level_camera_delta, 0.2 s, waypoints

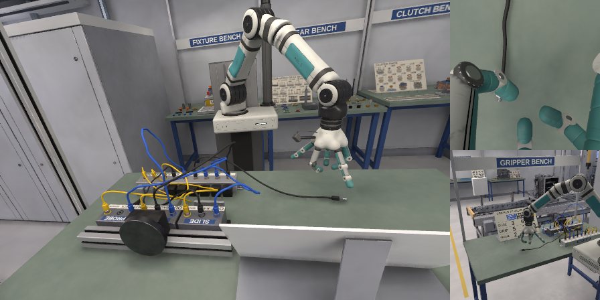R 302 378 605, -1 100 0, 89 1 45, 33, tips 0 -25 133, 112 -37 130, 15 20 132, -15 20 132, -110 -35 132. Base. Camera 473, -4 41 91, 99 11 0

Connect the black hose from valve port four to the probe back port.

R518518466499463499499t500500500i500500500m500500500r500500500l496498496 B500500500
